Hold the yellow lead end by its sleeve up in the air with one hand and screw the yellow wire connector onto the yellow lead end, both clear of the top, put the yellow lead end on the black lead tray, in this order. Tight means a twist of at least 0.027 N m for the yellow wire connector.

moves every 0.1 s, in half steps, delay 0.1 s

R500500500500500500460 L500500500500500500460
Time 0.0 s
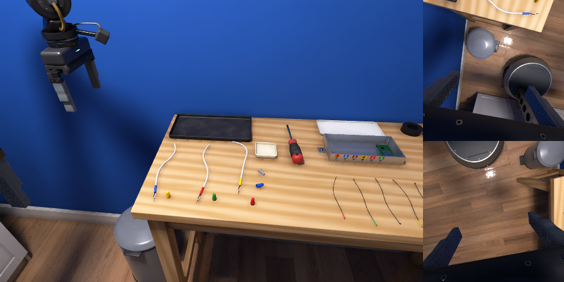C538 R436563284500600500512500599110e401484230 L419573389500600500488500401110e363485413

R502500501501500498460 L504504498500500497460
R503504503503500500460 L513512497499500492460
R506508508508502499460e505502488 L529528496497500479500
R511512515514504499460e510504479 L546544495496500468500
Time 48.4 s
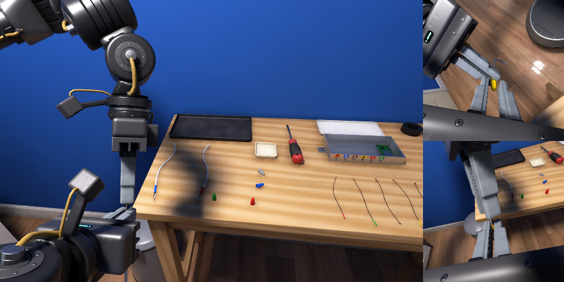C538 R463587314510557581599500488005e426548202 L463581316493582443447545571017e420523398

L501500498507408563500e504510498
L500500497507408563500
L497500500507410563500
L499498502507410563500
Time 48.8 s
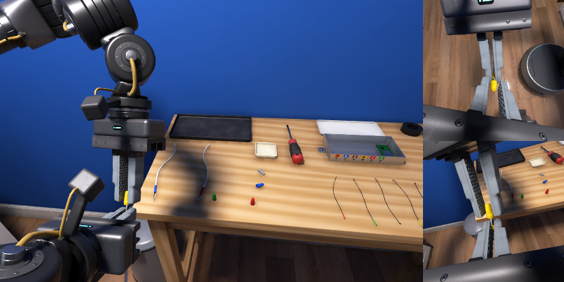C538 R463587314510557581599500488005e426548202 L463581315493582443403507522017e421525398

L500500500507414560500
L500500497507432548500
L498500499504454532500
L500498500501476517500
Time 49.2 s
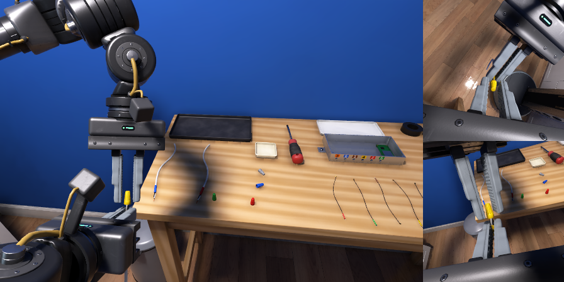C538 R463587314510557581599500488005e426548202 L463581315493582443408472471017e422528398

hold
L500500500
L498500499500502500489
hold
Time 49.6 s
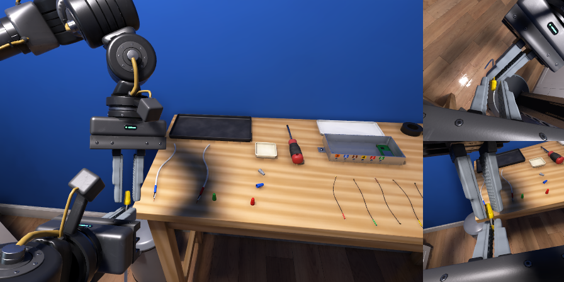C538 R463587314510557581599500488005e426548202 L463581315493582443409471470017e422528398

L500500500
hold
L500500500500504497500
L500500500499516489500e496488502
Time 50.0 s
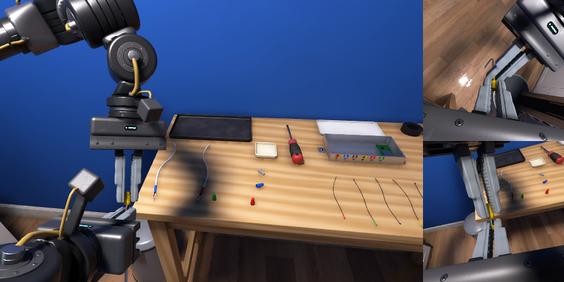C538 R463587314510557581599500488005e426548202 L463581316493582443408472472010e422528398

L500500500498534475500
L498498499495556459500
L498500499494574448500
L500500500492580444500
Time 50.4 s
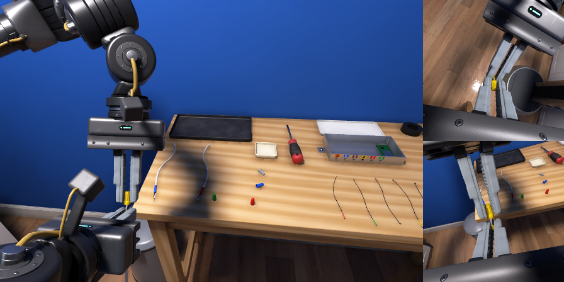C538 R463587314510557581599500488005e426548202 L463581315493582443400496506010e421526398

L500500500494584442500
L500500500494582442500
L500500500494582442500
L500500500492584441500e494482500
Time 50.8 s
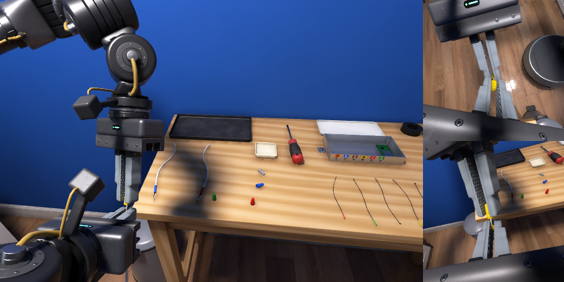C538 R463587314510557581599500488005e426548202 L463581315493582443426534558010e420524398

L500500500492584441500
L498500499494582442500
L498500499494576445500
L500498500495562456500
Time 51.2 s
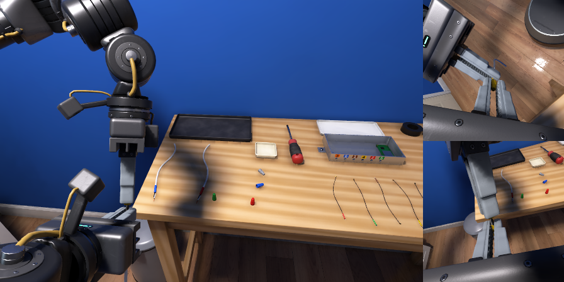C538 R463587314510557581599500488005e426548202 L463581315493582443487556582010e420521398

L500498500496542471500
hold
hold
L500498500500500500500
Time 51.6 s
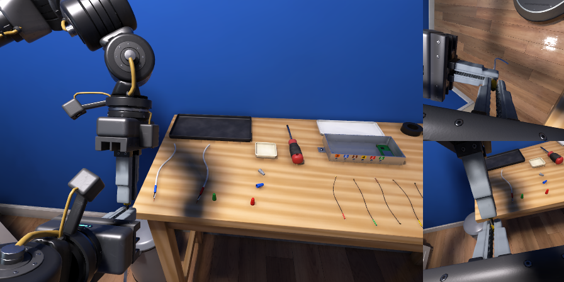C538 R463587314510557581599500488005e426548201 L463581315493582443510557581010e419520398

L500498503
hold
hold
hold
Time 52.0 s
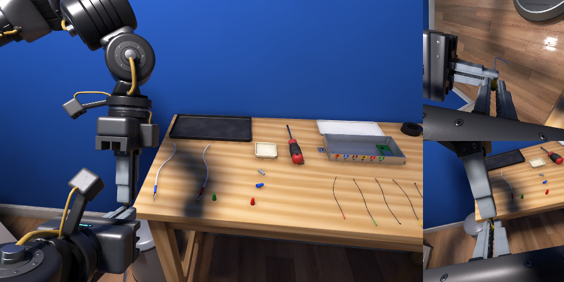C538 R463587314510557582599500488005e426548202 L463581316493582443510558581010e419520398

L500498500
hold
hold
hold
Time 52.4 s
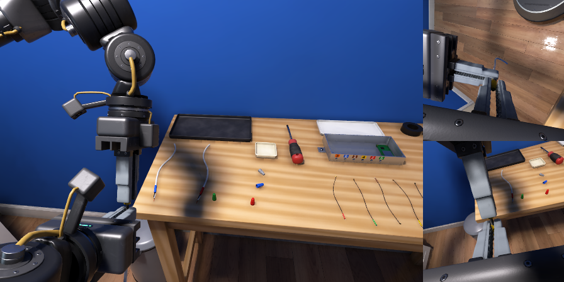C538 R463587314510557582599500488005e426548202 L463581315493582443510557581010e419520398

hold
hold
hold
hold
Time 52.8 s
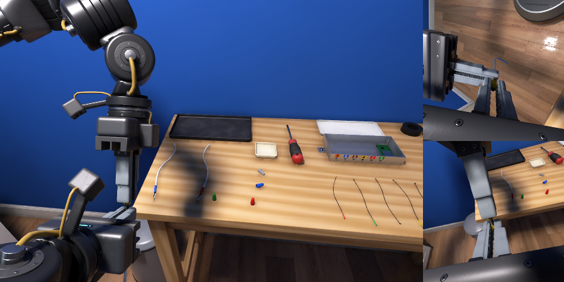C538 R463587314510557582599500488005e426548202 L463581315493582443510557581010e419520398

hold
hold
hold
hold
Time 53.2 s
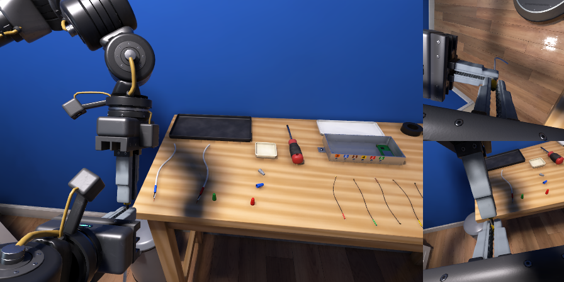C538 R463587314510557582599500488005e426548202 L463581316493582443509557581010e419520398

hold
hold
hold
hold
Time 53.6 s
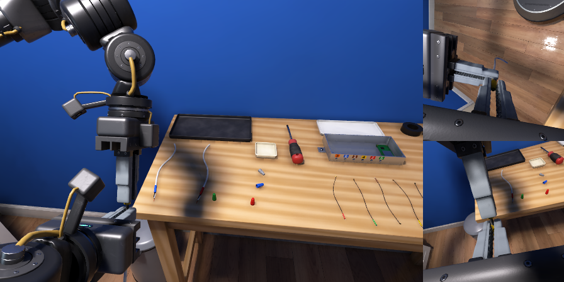C538 R463587314510557582599500488005e426548202 L463581316493582443509557581010e419520398

hold
hold
hold
hold
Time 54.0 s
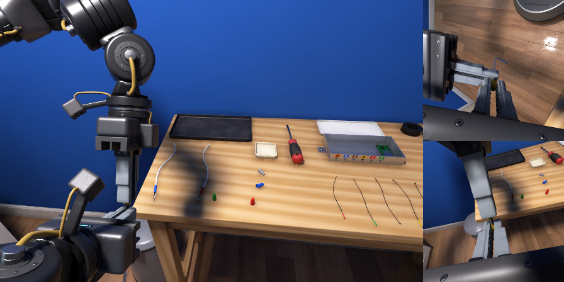C538 R463587314510557582599500488005e426548202 L463581315493582443509557581010e419520398

hold
hold
hold
hold
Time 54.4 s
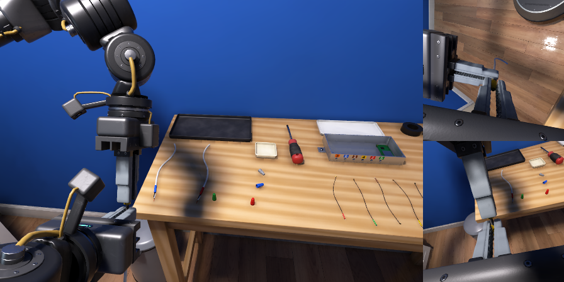C538 R463587314510557582599500488005e426548202 L463581315493582443509557581010e419520398

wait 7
L500498500500500500512
hold
hold
hold
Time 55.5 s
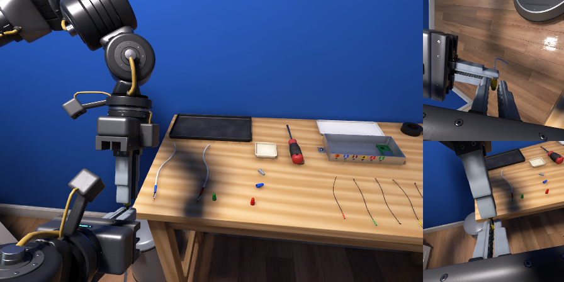C538 R463587314510557581599500488005e426548202 L463581316493582443509558581022e419520398

R500498500500498497500
R503498500499492489500
R507498501497482476500
R511498499494472461500 L500502500
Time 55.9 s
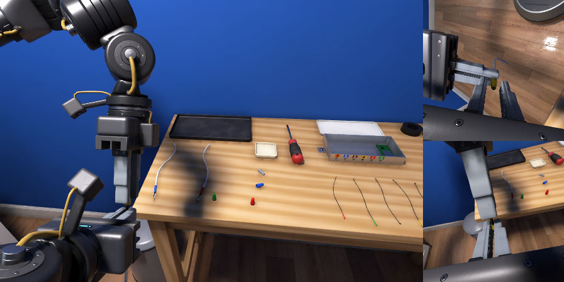C538 R463587314510557582600495492005e426547202 L463581316493582443509557581022e419520398

R513496500493466450500 L503502500
R514494502494462445500
R516492503494458442500
R515492504494458442500 L501500498
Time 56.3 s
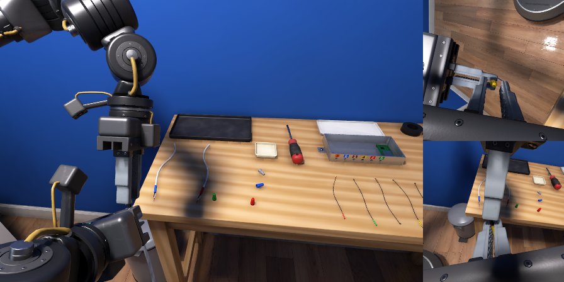C538 R466586314510558581588457520005e426541203 L463581316493582443509557581022e419520398

R512490505494460442500
R510490503494462445500
R507490504495468454500
R505494504496476468500
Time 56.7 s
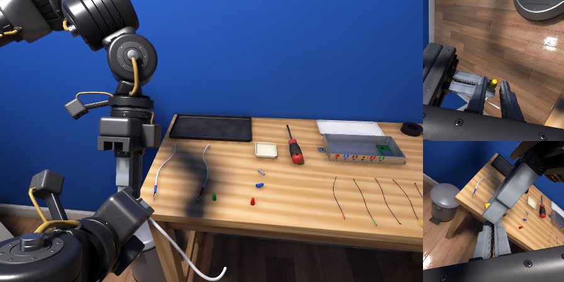C538 R468584315510558581561432541005e426535206 L463581315493582443509557581022e420520398

R503496503498486480500
R502498501
hold
hold
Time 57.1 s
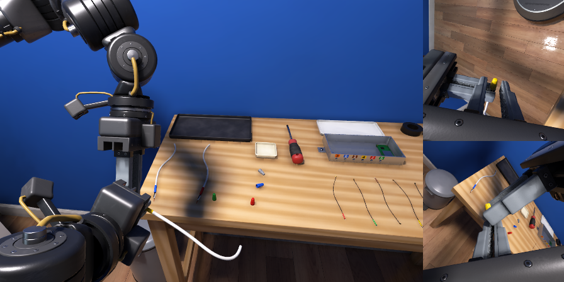C538 R469584315510557581548426547005e426534206 L463581315493582443509557581022e420520398

hold
hold
hold
hold
L500500500500500500478
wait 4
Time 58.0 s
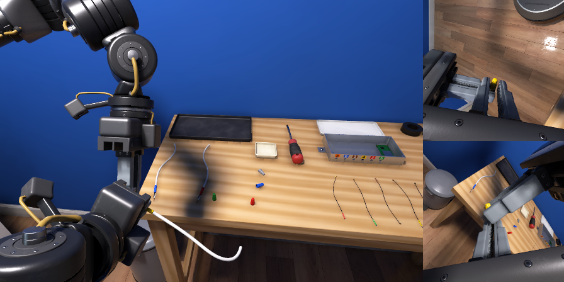C538 R469584315510557581548426546005e426534206 L463581315493582443509558581010e420520398

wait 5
R500498500500500500540
hold
hold
hold
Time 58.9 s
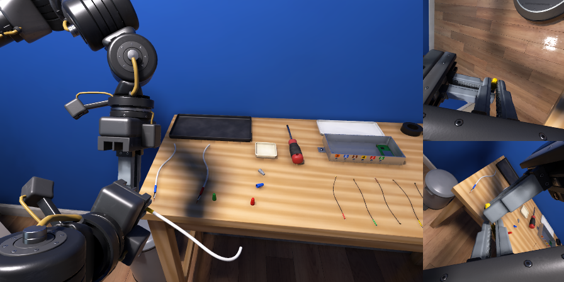C538 R469583315510557581548426547023e426534206 L463581315493582443509557581010e420520398

R498500499
hold
R500498497 L500500503
R500496494 L501504511
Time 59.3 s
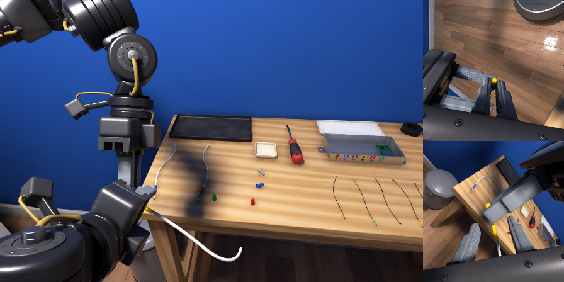C538 R469583315510557581548426546045e426534206 L463581316493582443509557581010e420520398

R497490485 L502508525501500498500
R496482473 L504514548503500497500
R495472462 L506518573505500494500e473496529
R493464452 L507520597509498492500
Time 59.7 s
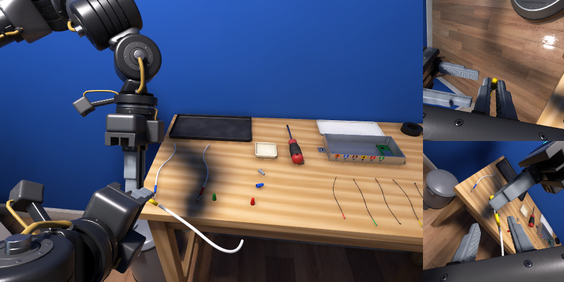C538 R468580310510557581548426546045e425532201 L464584325495583444511556582010e416521402

R491462448 L506520614513496490500
R493466452 L505522624516496487500
R495474462 L508522630519496484500
R498482475 L509522633520496483500
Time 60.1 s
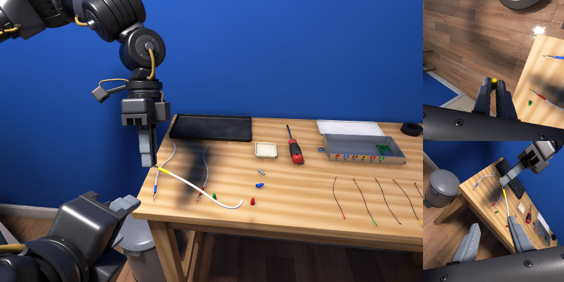C538 R467573301510557581548426546045e423527192 L466588349504588453513546588010e407521411

R499490486 L506522630521496484500
L507522631521494484500e455506535
L507522631520494485500e455506532
L506520630520496485500
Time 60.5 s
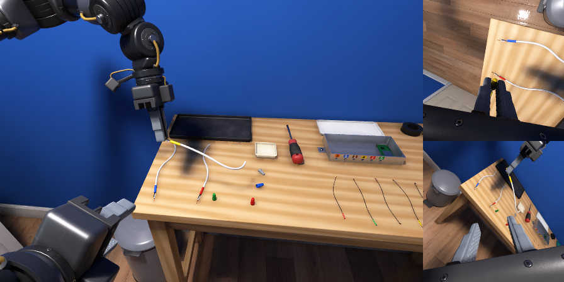C538 R467572299510557581548426546045e422527190 L467593376515593465514533593010e398523419

L506520633521496484500
R500498500 L509518633521496484500
L509520633521494484500
L509518633521494484500
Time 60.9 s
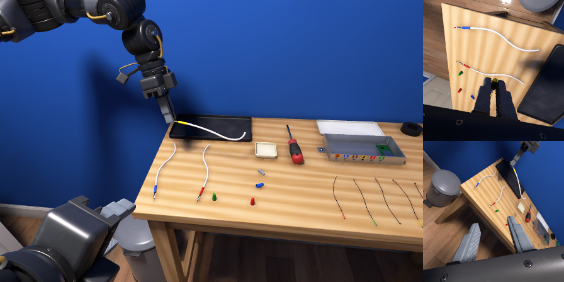C538 R467572299510557581548426546045e422527190 L469597403526594479514518597010e390528424

L507520629520496485500
L506526620520496485500
L505536603517496489500e480534515
L505550575513496490500e488540511
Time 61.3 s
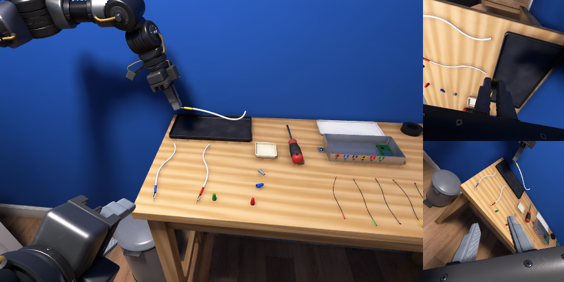C538 R467572299510557581548426546045e422527190 L470604429536593492513503599010e385533428

L504566548509498495500e494538508
L502580523
L502582507
L501578498
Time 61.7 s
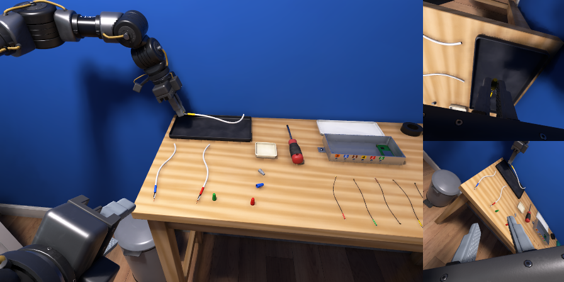C538 R467572299510557581548426546045e422527190 L470618433537593496512500599010e385540428

L501566498
L500546497
L498530499
L498516499
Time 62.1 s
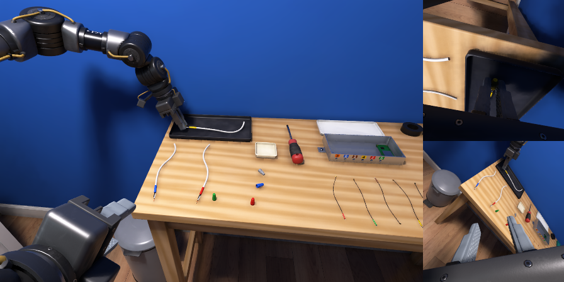C538 R467572299510557581548426546045e422527190 L470629433537593496512500599010e386543428

L501506498
L501502498
hold
hold
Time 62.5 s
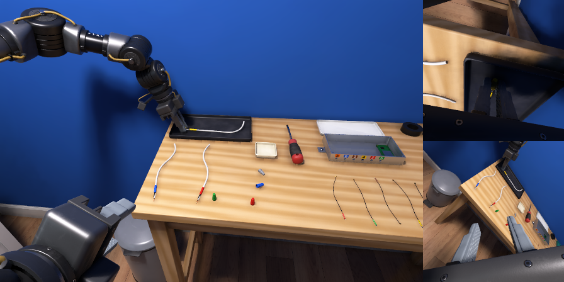C538 R467572299510557581548426546045e422527190 L470630433537593496512500599010e387544428

hold
L498500499500500500510
L498500499500500500508
hold
L500498500
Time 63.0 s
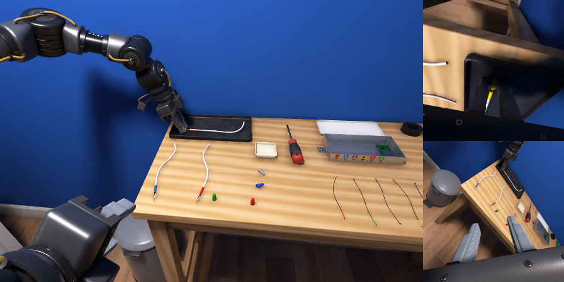C538 R467572299510557581548426546045e422527190 L470630433537593496512500599018e387544428

L500496500
L500492500
L498484499
L498470499
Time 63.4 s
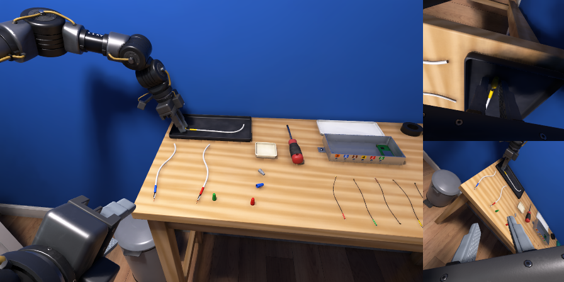C538 R467572299510557581548426546045e422527190 L470628433537593496512500599018e386543428

L497452495
L495432491
L493416484
L490404478
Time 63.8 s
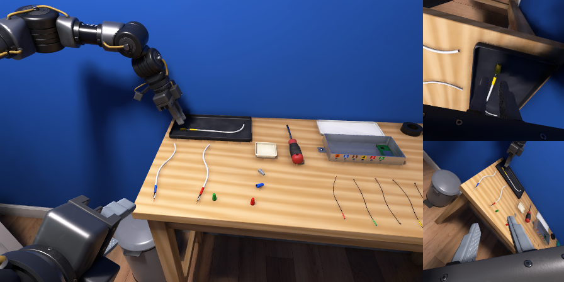C538 R467572299510557581548426546045e422527190 L469616431538593495512500599018e383540429

L487406476
L489414475
L491434482
L495454488e496480499
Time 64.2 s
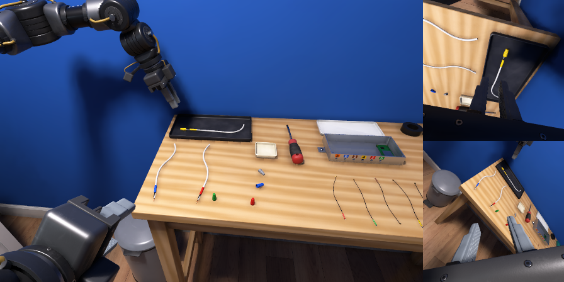C538 R467572299510557581548426546045e422527190 L467599427538593496512500599018e381537430

L496474492
hold
hold
hold
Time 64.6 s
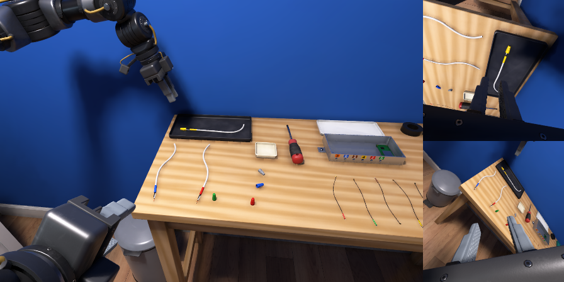C538 R467572299510557581548426546045e422527190 L467595426537593495512500599018e381535430

hold
L500498500
hold
hold
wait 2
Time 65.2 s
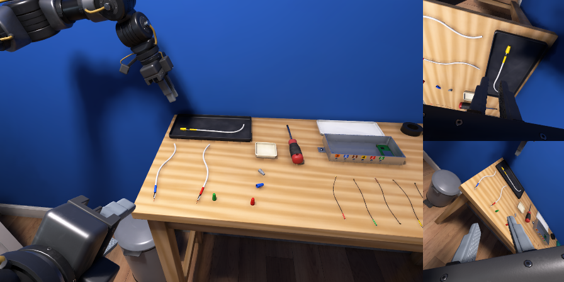C538 R467572299510557581548426546045e422527190 L467595426537593495512500599018e381535430

hold
hold
hold
hold
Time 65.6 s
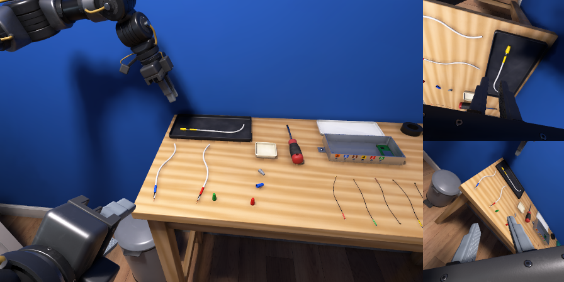C538 R467572299510557581548426546045e422527190 L467595426537593495512500599018e381535430

hold
